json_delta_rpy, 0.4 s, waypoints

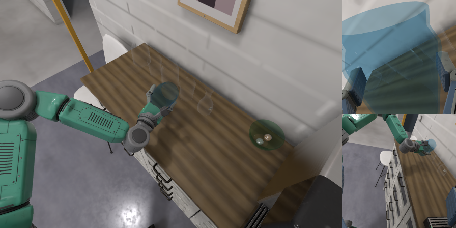R 322 -160 353, 4 98 -21, 100 -3 6, 116. L 595 489 148, 84 54 -10, 42 -74 -52, 87. Base. Camera 371 100 698, 30 46 -84, 82 -57 -1

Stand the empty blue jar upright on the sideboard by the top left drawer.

{"right": {"position": {"x": -0.6, "y": 1.2, "z": 0.3}, "rotation": {"roll": 0.0, "pitch": -0.1, "yaw": 0.0}}, "left": {"position": {"x": -34.2, "y": 121.1, "z": -33.6}, "rotation": {"roll": -25.8, "pitch": -11.4, "yaw": 6.3}, "grip": 0.67}, "base": {"forward": 0.1, "left": -0.2, "turn_left": 0.0}}
